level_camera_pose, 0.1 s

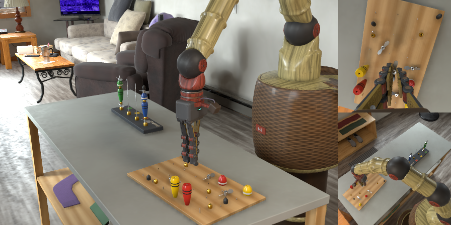R 54 526 1182, -1 100 0, 63 1 77, 9. Base. Camera 628, -1 31 95, 100 3 0
R513632545499600500563501577009 B500500500

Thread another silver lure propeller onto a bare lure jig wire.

R510623554500600500564500577000
